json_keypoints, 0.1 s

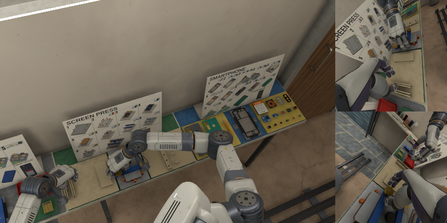R 468 61 64, 0 0 -100, -9 100 0, 37, tips 15 21 124, 23 73 126, 6 73 125, -10 40 66, -22 39 59. L 479 265 119, 0 0 -100, -57 82 0, 26, tips 15 -26 124, 24 -68 125, 7 -67 125, -10 -41 66, -21 -39 59. Base. Camera -12 158 1404, 44 -27 -86, -40 -91 8
{"right": {"points": [467.9, 61.1, 183.9, 470.2, 32.5, 64.0, 465.3, 89.3, 63.9], "thumb": [14.8, 20.8, 124.2], "index": [23.5, 72.7, 125.5], "middle": [6.2, 72.8, 125.0], "ring": [-10.0, 40.4, 66.3], "little": [-21.6, 38.6, 59.3]}, "left": {"points": [479.0, 265.2, 238.7, 465.4, 284.1, 118.8, 492.0, 246.2, 118.7], "thumb": [14.6, -26.2, 124.4], "index": [23.8, -67.6, 125.3], "middle": [6.7, -67.4, 124.8], "ring": [-10.3, -40.6, 65.6], "little": [-21.2, -39.4, 59.3]}, "base": [0.0, 0.0, 0.000]}

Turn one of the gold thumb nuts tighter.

{"right": {"points": [467.9, 60.8, 181.9, 470.2, 32.2, 61.9, 465.4, 89.0, 61.8], "thumb": [14.6, 20.3, 124.1], "middle": [6.2, 73.3, 125.0], "ring": [-10.1, 40.3, 65.5], "little": [-21.3, 38.6, 59.4]}, "left": {"points": [478.9, 265.4, 238.4, 465.2, 284.3, 118.5, 491.8, 246.5, 118.4], "thumb": [14.7, -26.3, 124.4], "middle": [6.8, -67.1, 124.8], "ring": [-10.3, -40.6, 65.4], "little": [-20.9, -39.5, 59.4]}}
